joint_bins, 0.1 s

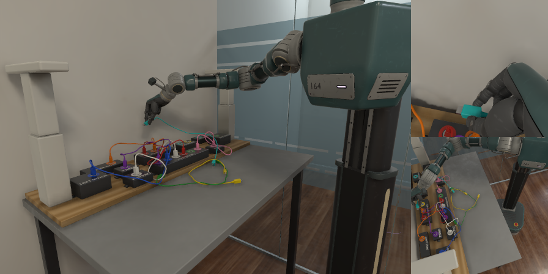R joints -43 72 42 93 39 -56 81, 432 -666 213, 35 -2 -94, 29 -95 13, 5, tips 15 32 125, 16 59 126, 7 45 63, -10 43 56, -22 42 51. Torso joints 753. Base. Camera 621 471 402, -37 -90 -23, -92 38 -1

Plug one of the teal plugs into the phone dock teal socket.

124 125 133 126 124 123 116 0 128 128 128 128 128 128 128 128 128 128 128 128 128 128 128 128 128 128 128
